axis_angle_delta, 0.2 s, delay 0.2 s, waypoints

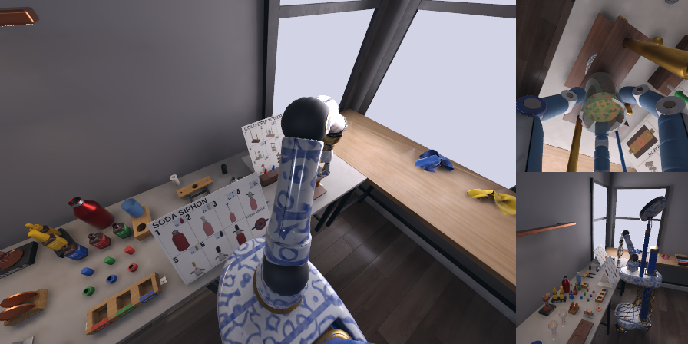R 326 -405 194, 6 0 -100, 100 0 6, 45, tips 0 -30 146, 27 15 146, -26 15 146. Base. Camera 7 109 789, 56 -35 -75, -53 -85 0

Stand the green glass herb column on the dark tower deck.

position: 0.0 0.0 -0.1; gripper: 5.2; thumb: 0.0 -0.4 0.0; index: 0.3 0.2 0.1; middle: -0.3 0.2 0.0
base: 0.0 -0.1 0.0
